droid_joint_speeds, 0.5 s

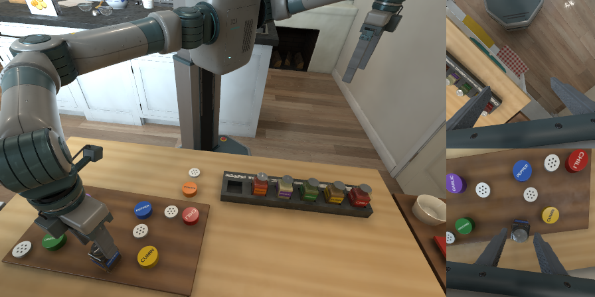R joints 86 94 -86 78 -89 89 -123, 386 -800 107, 0 0 -100, 96 29 0, 57. L joints 112 12 -89 85 -69 97 -105, 586 -17 318, 0 0 -100, 0 100 0, 128. Torso joints 612. Base. Camera 703 -799 593, -45 58 -68, 75 65 5

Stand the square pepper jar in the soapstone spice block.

[-0.09, -0.01, -0.07, -0.01, 0.04, -0.15, 0.00, 0.56, 0.00, 0.00, 0.00, 0.00, 0.00, 0.00, 0.00, 0.00, 0.000, 0.000, 0.000, 0.000]
